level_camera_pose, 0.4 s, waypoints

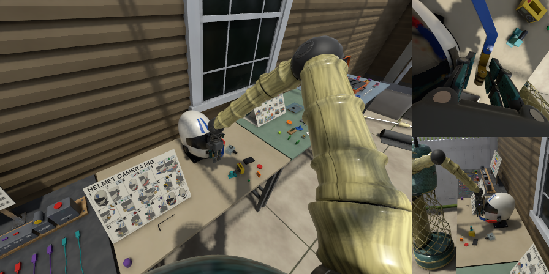R 52 719 668, 0 100 1, 58 1 -81, 31. Base. Head -15 40. Camera 1684, 0 64 77, 100 0 0
R513680417500600501558501419031 B500500500 E500500

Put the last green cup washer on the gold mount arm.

R515669416500600501559501419031
